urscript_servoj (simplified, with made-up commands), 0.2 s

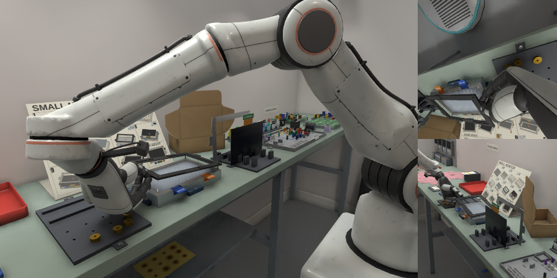R joints -51 37 79 -74 98 -86, 574 289 83, 54 -83 -13, -2 14 -99, 0, tips 22 57 176, 34 75 178, 9 74 177, -14 61 79, -31 60 72. Torso joints 405. Base. Camera 30 610 339, 66 -71 -25, -73 -68 -2
servoj([-0.8964, 0.6536, 1.3805, -1.2974, 1.7126, -1.4944])
rq_move(255)
set_thumb([0.022, 0.057, 0.176])
set_index([0.034, 0.075, 0.178])
set_middle([0.009, 0.074, 0.177])
set_ring([-0.014, 0.061, 0.079])
set_little([-0.031, 0.060, 0.072])
set_torso([0.405])
set_base([0.000, 0.000, 0.0000])

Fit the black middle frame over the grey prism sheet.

servoj([-0.8532, 0.5847, 1.4107, -1.1152, 1.5922, -1.5159])
set_thumb([0.027, 0.088, 0.161])
set_index([0.031, 0.063, 0.172])
set_middle([0.007, 0.059, 0.169])
set_ring([-0.015, 0.060, 0.079])
set_little([-0.031, 0.060, 0.073])
set_base([0.000, 0.000, 0.0002])
